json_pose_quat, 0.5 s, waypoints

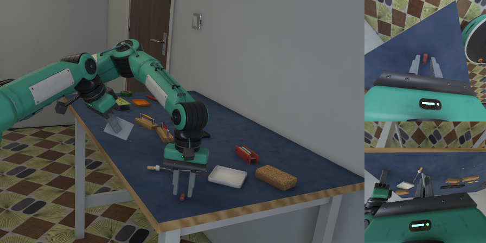R 468 285 148, 19 51 -84, -93 36 1, 2. L 696 290 25, 0 0 -100, -94 -34 0, 28. Camera 1106 -526 511, -44 84 -31, 87 49 9
{"right": {"position": [0.468, 0.285, 0.148], "rotation": [0.234, -0.542, 0.790, 0.164], "gripper": 0.002}, "left": {"position": [0.696, 0.290, 0.025], "rotation": [0.000, 0.817, -0.576, 0.002], "gripper": 0.028}}

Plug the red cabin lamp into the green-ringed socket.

{"right": {"gripper": 0.000}, "left": {"position": [0.695, 0.290, 0.013], "rotation": [-0.001, 0.817, -0.576, 0.002]}}
